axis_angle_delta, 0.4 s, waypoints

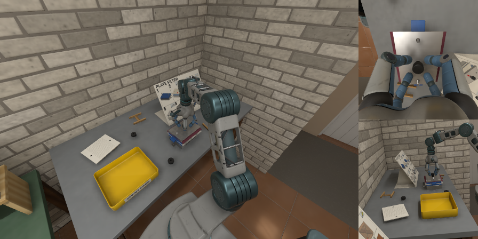R 431 -346 112, 0 0 -100, 72 -70 0, 48, tips 0 -33 157, 33 0 157, 0 33 157, -33 0 157. Base. Camera 1 105 705, 55 -51 -66, -69 -73 0

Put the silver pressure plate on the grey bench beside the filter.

position: 0.0 0.0 -0.4; rotation: -0.18 -0.13 0.98 0.5; gripper: 3.7; thumb: 0.0 0.8 0.0; index: -0.8 0.0 0.0; middle: 0.0 -0.8 0.0; ring: 0.8 0.0 0.0
base: 0.1 0.0 0.0
